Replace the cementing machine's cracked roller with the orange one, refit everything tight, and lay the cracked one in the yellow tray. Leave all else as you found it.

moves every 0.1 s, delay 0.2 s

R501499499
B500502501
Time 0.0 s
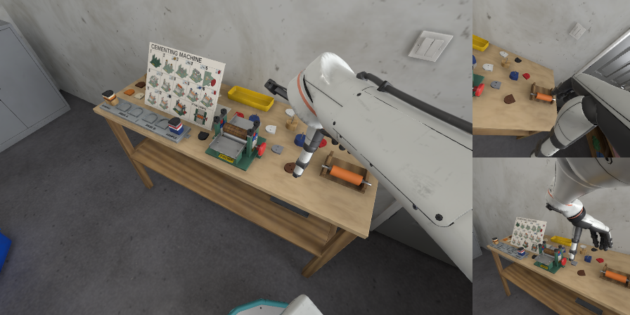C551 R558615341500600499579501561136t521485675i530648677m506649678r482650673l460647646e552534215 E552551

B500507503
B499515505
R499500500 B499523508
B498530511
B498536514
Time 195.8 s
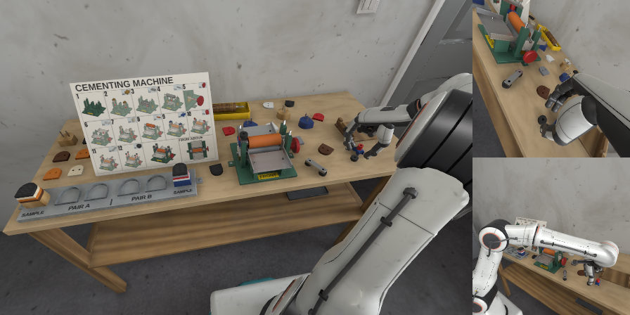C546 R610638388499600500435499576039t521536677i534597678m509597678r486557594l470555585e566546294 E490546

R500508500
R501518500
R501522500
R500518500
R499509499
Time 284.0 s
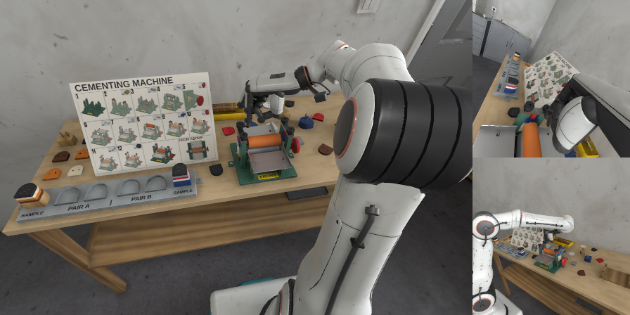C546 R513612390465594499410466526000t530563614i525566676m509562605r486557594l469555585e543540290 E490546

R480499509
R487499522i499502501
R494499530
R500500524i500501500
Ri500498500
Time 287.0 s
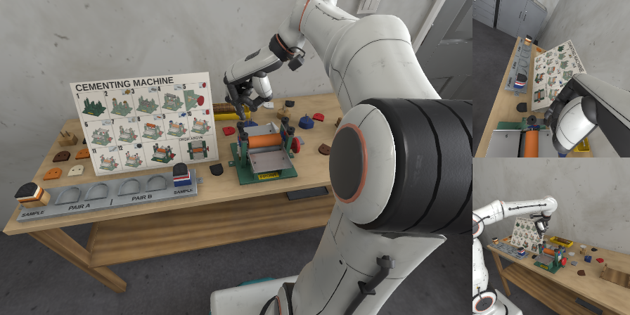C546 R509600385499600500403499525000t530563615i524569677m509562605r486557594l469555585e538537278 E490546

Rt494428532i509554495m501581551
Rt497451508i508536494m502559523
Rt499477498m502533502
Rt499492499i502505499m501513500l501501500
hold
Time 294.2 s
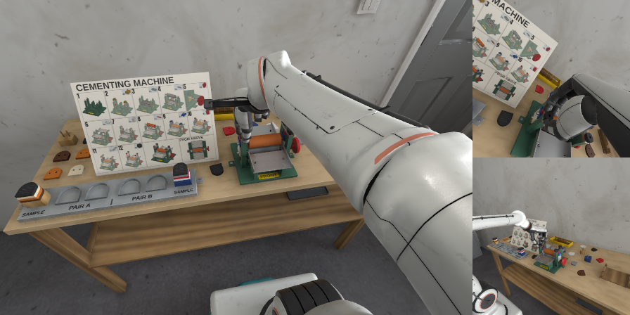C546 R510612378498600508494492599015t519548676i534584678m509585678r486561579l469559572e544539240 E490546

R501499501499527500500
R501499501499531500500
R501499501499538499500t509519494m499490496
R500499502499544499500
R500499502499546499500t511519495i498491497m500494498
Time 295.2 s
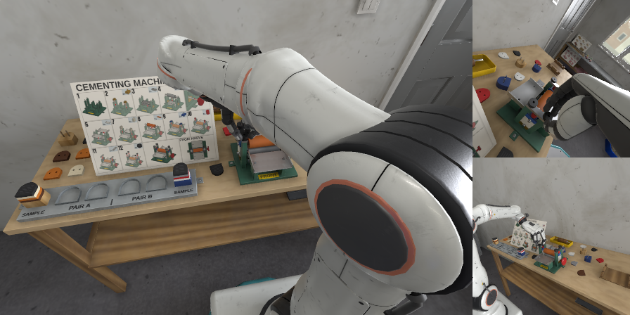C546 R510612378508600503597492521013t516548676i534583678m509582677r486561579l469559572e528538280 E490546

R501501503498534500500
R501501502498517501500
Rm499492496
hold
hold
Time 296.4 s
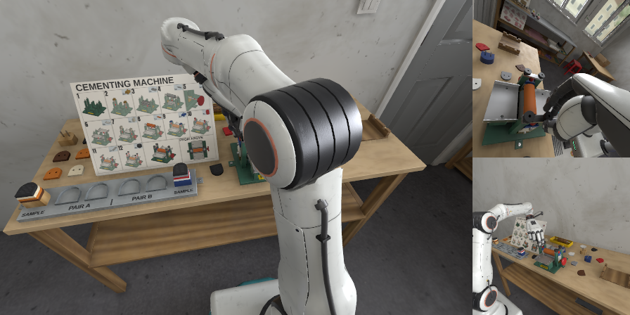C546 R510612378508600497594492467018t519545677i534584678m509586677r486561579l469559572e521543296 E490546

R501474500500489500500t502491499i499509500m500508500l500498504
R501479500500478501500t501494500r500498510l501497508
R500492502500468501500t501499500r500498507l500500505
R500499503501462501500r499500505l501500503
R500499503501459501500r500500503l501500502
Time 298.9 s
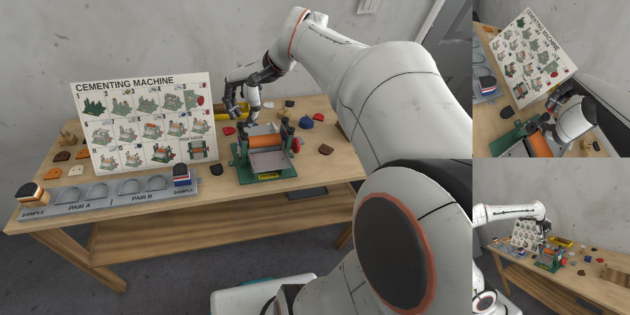C546 R508604388498600502424497565036t521538676i533595678m509595677r486557594l470555584e538536268 E490546

R499500506498458500500
R499502506498457499500
R499506506498457499500
R499514504498470500500
R499523502498486500500
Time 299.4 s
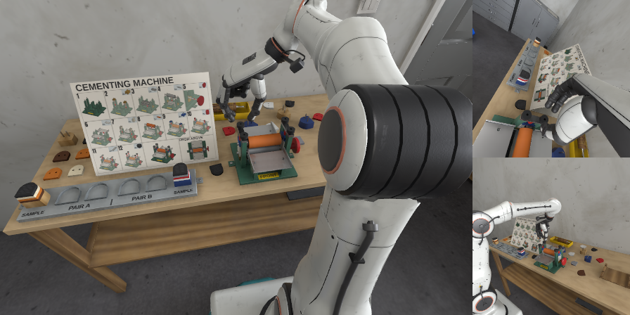C546 R507604390499600502400498502036t521538676i533595678m509595677r486557594l470555584e538540290 E490546

R500518499498495500500
hold
hold
hold
R500500499
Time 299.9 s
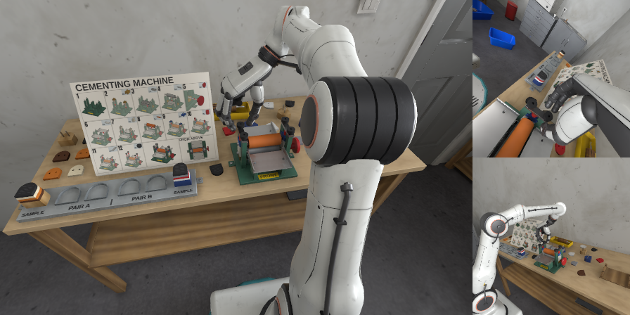C546 R507611391498600500404498473036t521538676i533595678m509595677r486557594l470555584e538544302 E490546

Rt500504500i500497500m500496500
hold
Rt500504500i500496500m500496500
Rt500504500i500496500m500496500
Ri500496500m500496500
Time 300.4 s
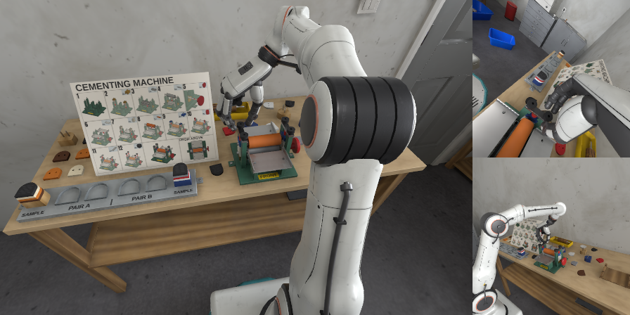C546 R507612391498600500404498473029t522541676i533592678m509592678r486557594l470555584e538544302 E490546

Rt500503500i500496500m500496500
Rt500504500i500496500m500496500
Rt500499500i500496500m500496500
Ri500496500m500496500
Ri500501500m500496500
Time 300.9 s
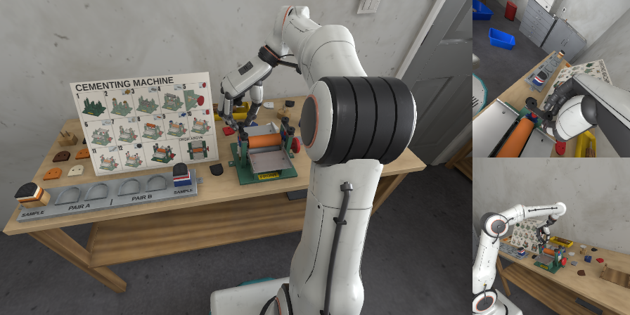C546 R507611391498600500404498473019t522545677i534586678m509585678r486557594l470555584e538544302 E490546

Rt500507499i500499499m500499499r500500499
Rt501514497i499496499m500496498r500500496l500501497
Rt501516496i499494498m500495497l501501496
Rt501510497i499495499m500495498r500500496
R500499499500507500500t501511497r500500496l501501496
R500499499500524500500r500500496
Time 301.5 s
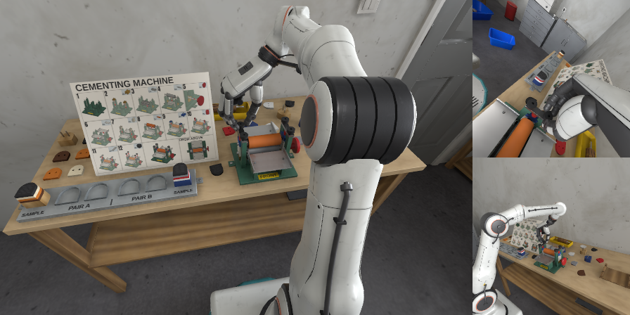C546 R507612391498600500404498473016t522547676i533584678m509584677r486557590l470556581e538544302 E490546

R501499499500539500500i499495498r500501496l500501497
R500499499501544500500t501513496i499494498m500494497r500501496l500501497
R500499499501544500500t501516495i499493498m499493497r500501496l500501497
R501499499502541500500t502517495i499493498m499493497r499501496l500501497
R501499499502537500500r499501497l500501497
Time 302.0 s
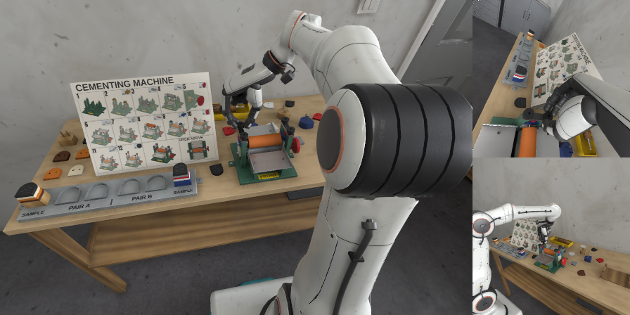C546 R507612392499600498404500529016t521546676i534584677m509583677r486558584l470558576e538539288 E490546

R500499499502535500500r499502498
R500499499502532499500
R500499499502528499500
R501499500502526499500t506517495m500491496r500502499
R501499500501526499500t507511497i499496498m500493497
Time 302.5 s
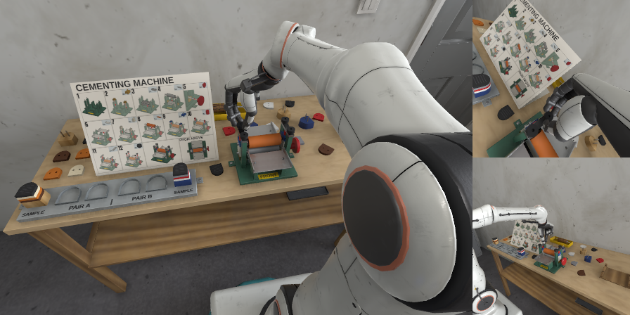C546 R507612391498600498442500581015t518547676i534583677m508584677r486559580l469559573e537536267 E490546

R500499500501526499500t508512497
R500499500501525499500t508514496i498494498m500493497
R500499500500525499500t508516495i498493498m500493497
R500499500500526499500t507517495
R500499500500528499500m499492497
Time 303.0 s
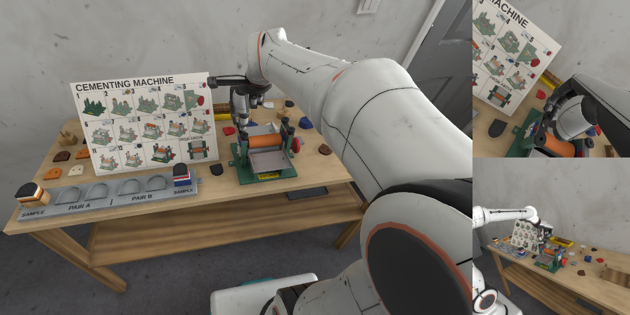C546 R507612391498600499485500599014t519547676i534583677m509583677r486561580l469559572e539536259 E490546

R501499500500529499500
R502499500500531499500
R502499500499538499500
R502499500499546499500t510516495m500491496
R502499500499550499500
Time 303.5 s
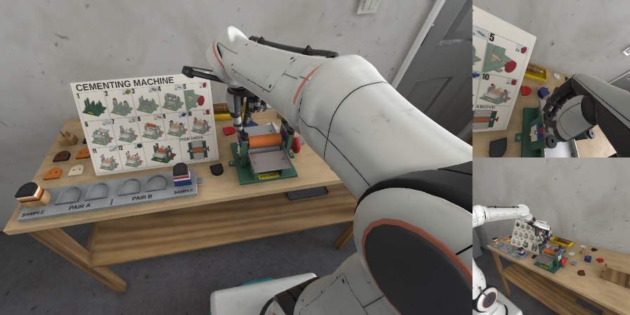C546 R507612391498600500546501589014t517548676i534582677m508585678r486561580l469559572e538536265 E490546

R501499500498550499500t513517495
R500499502498550499500i498492497m500496498
R500500502498549500500
R501501501497546500500
R502501501497543500500m499492497
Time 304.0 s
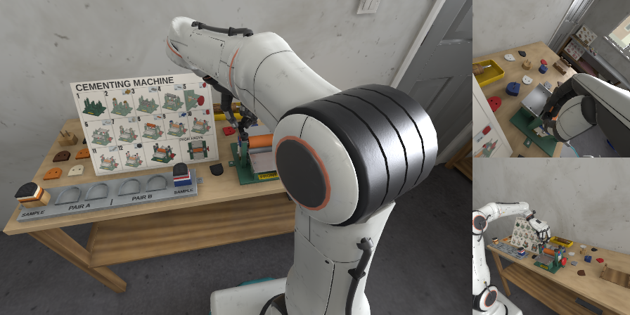C546 R507611391499600501597501526015t520547676i534583677m509583677r486561580l469559572e528538283 E490546

R501502501498534500500
R501503500498518500500
hold
hold
Rt506513497i498495499m500494498
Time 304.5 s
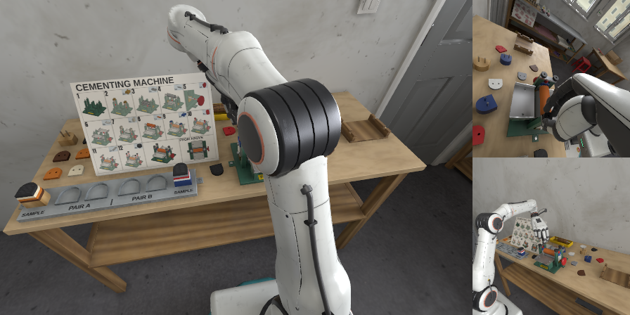C546 R507611392500600500595500470013t522548676i534582677m508583677r486561580l469559572e519546302 E490546

R502504499t502505499i499498499m500498499
Rt500499500i500501500m500501500
hold
R501503498t501499500i500503500m500502500
R501499498t502499500i500503500m500503500
R502486499499495501500t501496499i500506500m500507500r500499501l500499501
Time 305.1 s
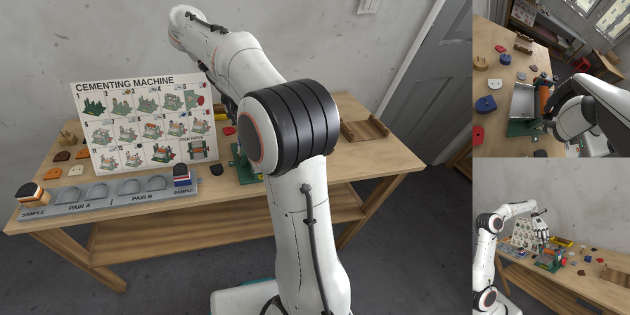C546 R507611392500600500595500470016t521546676i533582677m508584677r486561580l469559572e519547303 E490546

R505475500499488501500t501492500i500509501m500509501r500499502l500498505
R509479500500478500500t500494501i500508502m501507501r500497509l500498504
R511491500501470500500i500505501r500498506l501498508
R512498501501465500500i500502500m501502500r500499504l501500505
R514498501501460500500i500501500m500501500r500500503l501500504
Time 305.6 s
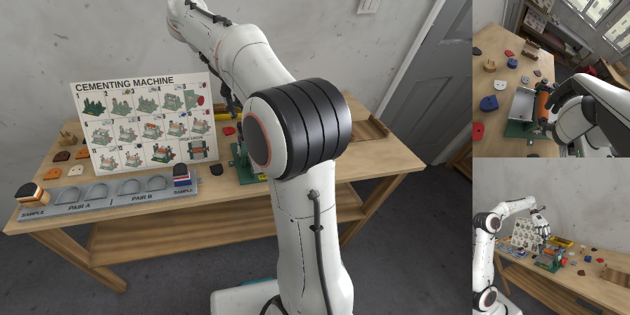C546 R509604392500600499599500488033t522538676i533592678m508593678r486559583l469557576e521544298 E490546

R515497501501457500500i500501500l500500502
R515497501502457501500r500500503l500500502
R516497501502456501500r500500503l500500502
R515498501502458501500r500500503
R514497501502463501500r500500503l501499501
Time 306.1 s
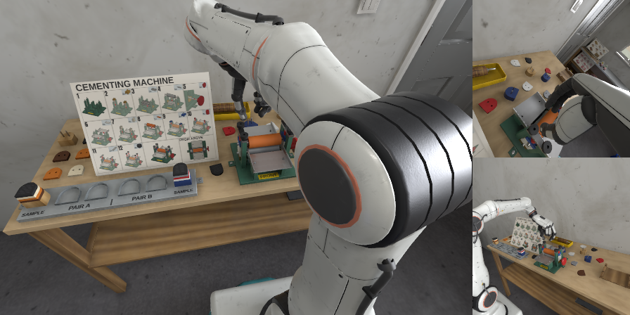C546 R516604393500600498581502558036t522538677i533595678m509595678r486558590l469556582e533537276 E490546

R513498500502466501500r500499502l501499501
R512498500502469501500
R511498501502473501500
R510498501502475501500
R510498501502475501500
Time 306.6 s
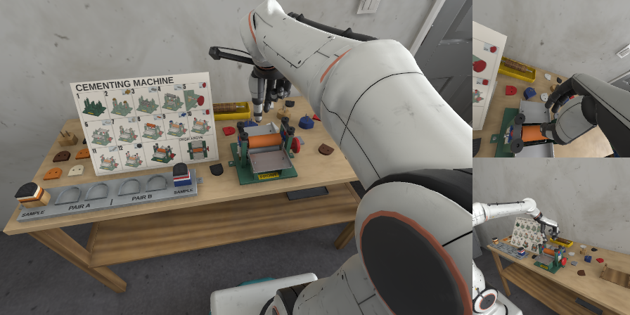C546 R523603394500600498524502597036t522538677i533595678m509595678r486557594l470555585e538536260 E490546

R510499502501475501500
R510499502501476501500
R509499502501476501500
R509498501501475501500
R510499502500473501500
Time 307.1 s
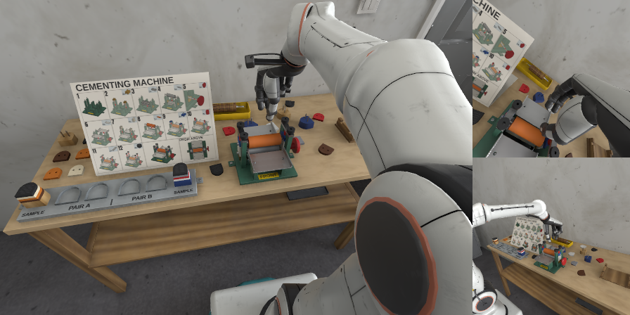C546 R528602395500600499477501597036t522538677i533595678m509595678r486557594l470555585e537536261 E490546

R511499502499471501500
R511500502499471501500
R512499502499468501500
R513499502499464501500
R514499502499463501500
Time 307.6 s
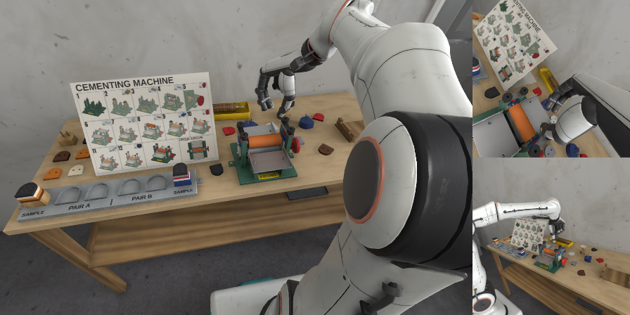C546 R533601396500600501432499574036t522538677i533595678m509595678r486557594l470555585e539536273 E490546

R514499503499462501500
R514499503498462500500
R513505502497463500500
R511513502497464500500
R509521502498472500500
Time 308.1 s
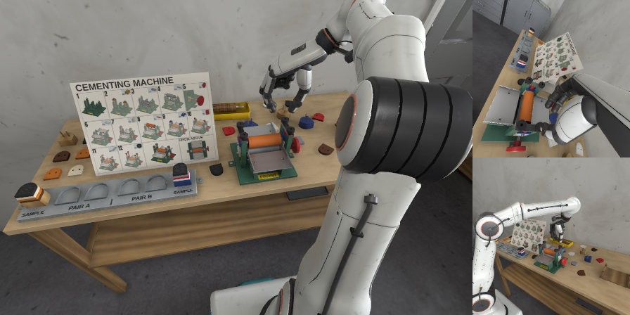C546 R540601398499600502401499513036t522538677i533595678m509595678r486557594l470555585e547543298 E490546

R504526501498487500500
R501523499
R499512499
R500502499499500500500
hold
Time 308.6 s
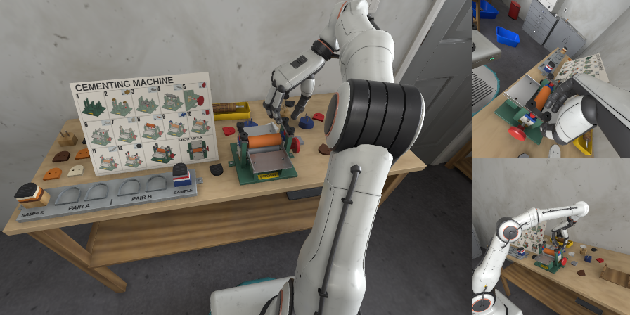C546 R544611398498600501404498473036t522538677i533595678m509595678r486557594l470555585e550550312 E490546

hold
Rt499506500i500496500m500495500
hold
Rt500505500i500496500m500495500
Rt500505500i500495500m500495500
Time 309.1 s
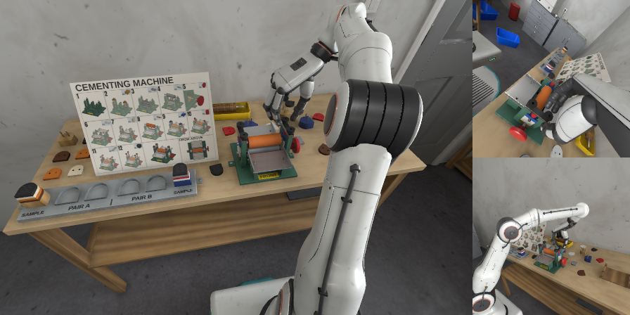C546 R544612398498600500404498473030t521541677i533593678m509592678r486557594l470555585e550551312 E490546

Rt500505500m500495500
Rt500505500i500495500m500495500
Rt500499500i500495500m500495500
Rt500502499i500499500m500499500
Rt501509497i499498499m500497498r500501499l500500499
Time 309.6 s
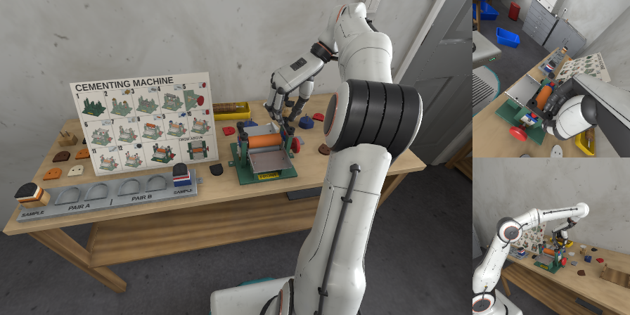C546 R544612398498600500404498474019t521546677i534587678m509585678r486557594l470555585e550551312 E490546

Rt502517495i499495498m500495497r500500496l501500496
Rt502521494i499492497m499492496r500500496
Rr500500496l501501496
R499499498500507500500r500500496l501501496
R499499499500521500500m500492497r500500496
R499499499500532500500r500501496l500501497
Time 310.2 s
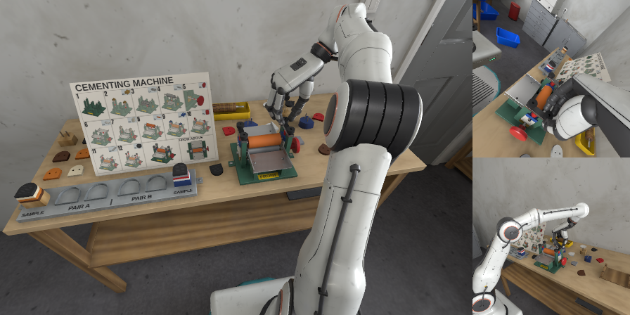C546 R544612398498600500404498473015t521548676i534586678m508584677r486557590l470556581e550551312 E490546

R499499498501539500500r499501496l500501497
R499499498501543500500
R499499499502544500500r499501496l500501497
R499499499502543500500
R499498499502541500500
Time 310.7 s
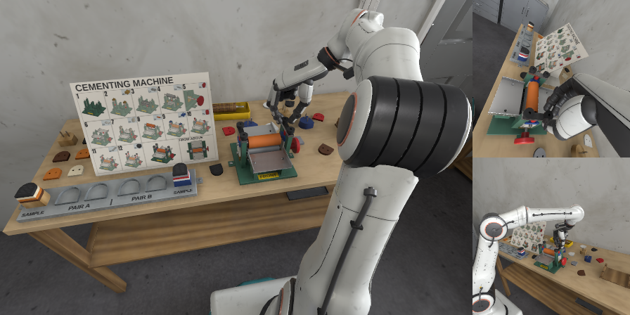C546 R544612398499600498405500532015t521548676i534586678m509584677r486557583l470558575e547542295 E490546

R499499499502538500500r500502498l500501499
R499499499502535499500
R499499500502532499500
R499499500502529499500r500502499
R500499500501527499500
